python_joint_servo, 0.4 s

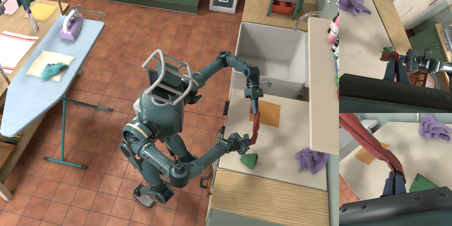R joints 100 12 -100 94 -102 25 28, 483 181 955, 29 80 -52, 93 -37 -6, 4. L joints 98 85 -68 117 115 -63 29, 440 279 1086, 57 -58 -59, -29 -81 51, 6. Torso joints 282. Base. Camera 739 -856 2458, -37 49 -79, 79 61 0
right.servo_j([1.737, 0.216, -1.745, 1.642, -1.774, 0.432, 0.487])
right.gripper.move(0.004)
left.servo_j([1.711, 1.487, -1.184, 2.034, 2.001, -1.103, 0.504])
left.gripper.move(0.006)
torso.move(0.282)
base.move(0.000, 0.000, 0.000)

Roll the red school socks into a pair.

right.servo_j([1.720, 0.222, -1.724, 1.645, -1.785, 0.446, 0.726])
right.gripper.move(0.000)
left.servo_j([1.703, 1.503, -1.187, 2.060, 2.001, -1.087, 0.515])
left.gripper.move(0.007)
torso.move(0.281)
